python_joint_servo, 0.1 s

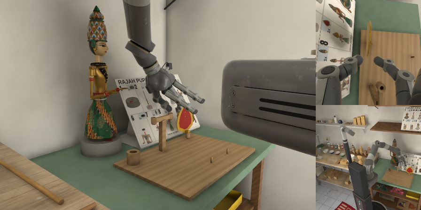R joints -24 63 -43 82 -6 48 149, 708 -175 156, 4 -54 -84, -96 -24 11, 23, tips 0 -24 176, 30 124 158, 0 22 178, -30 125 156. Torso joints 825. Base. Camera -54 386 347, 83 -53 -19, -54 -84 0
arm.servo_j([-0.425, 1.104, -0.743, 1.431, -0.098, 0.840, 2.592])
arm.gripper.move(0.023)
arm.move_thumb(0.000, -0.024, 0.176)
arm.move_index(0.030, 0.124, 0.158)
arm.move_middle(0.000, 0.022, 0.178)
arm.move_ring(-0.030, 0.125, 0.156)
torso.move(0.825)
base.move(0.000, 0.000, 0.000)

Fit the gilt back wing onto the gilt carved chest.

arm.servo_j([-0.392, 1.143, -0.730, 1.412, -0.077, 0.804, 2.595])
arm.gripper.move(0.024)
arm.move_thumb(0.000, -0.025, 0.176)
arm.move_index(0.030, 0.125, 0.157)
arm.move_middle(0.000, 0.023, 0.178)
